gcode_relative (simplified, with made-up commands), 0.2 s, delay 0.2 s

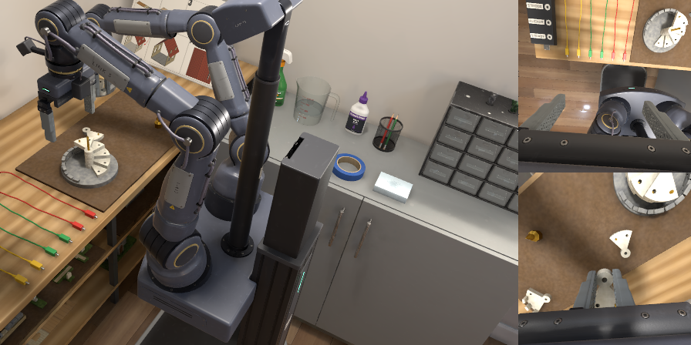R 531 -171 1019, 0 0 -100, 48 88 0, 22. L 302 218 1246, 0 0 -100, 0 -100 0, 110. Base. Camera -359 936 1983, 24 -71 -66, -89 -43 14

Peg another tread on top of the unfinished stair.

T1 G91 G1 X-19.7 Y40.8 Z0.3 A0.3 B-0.1 C6.6 S0.0
